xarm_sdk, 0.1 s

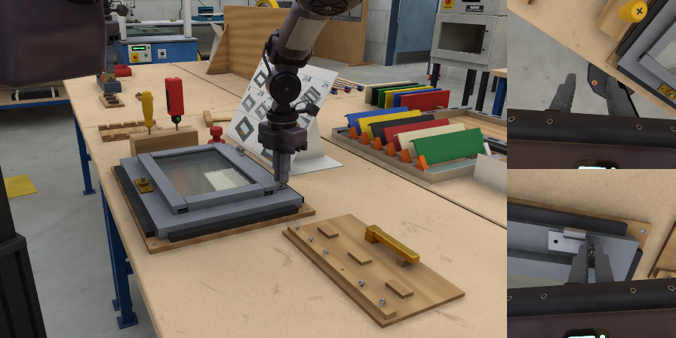R 425 -293 65, 0 -1 -100, -25 -97 1, 8. L 384 246 268, 0 0 -100, -1 -100 0, 40. Base. Camera -361 -764 452, 76 53 -37, 57 -82 0
right.set_servo_cartesian([425.3, -292.6, 65.2, 179.6, -0.1, -14.6])
right.set_gripper_position(60)
left.set_servo_cartesian([384.4, 246.1, 267.5, -179.7, 0.1, -0.6])
left.set_gripper_position(308)
base.move(0.0, 0.0, 0.0)

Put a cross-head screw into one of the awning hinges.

right.set_servo_cartesian([424.3, -292.9, 59.3, 179.6, -0.1, -14.6])
right.set_gripper_position(2)
left.set_servo_cartesian([384.2, 245.9, 267.6, -179.8, 0.1, -0.6])
